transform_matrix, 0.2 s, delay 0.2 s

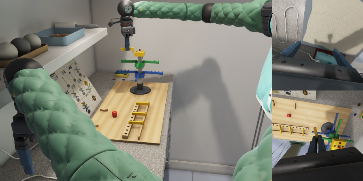R 727 -548 311, 0 0 -100, 31 -95 0, 7. L 808 302 244, 0 0 -100, 0 100 0, 110. Base. Camera 488 787 642, 13 -91 -40, -99 -14 -2
right matrix: 0.950 0.313 -0.004 0.727 0.313 -0.950 0.002 -0.548 -0.003 -0.003 -1.000 0.311; gripper: 0.007
left matrix: -1.000 0.000 -0.002 0.808 0.000 1.000 0.002 0.302 0.002 0.002 -1.000 0.244; gripper: 0.110
base: 0.000 0.000 0.000

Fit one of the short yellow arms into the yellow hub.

right matrix: 1.000 -0.004 -0.005 0.730 -0.004 -1.000 -0.004 -0.592 -0.005 0.004 -1.000 0.314; gripper: 0.000
left matrix: -1.000 0.000 -0.002 0.808 0.000 1.000 0.000 0.302 0.002 0.000 -1.000 0.244
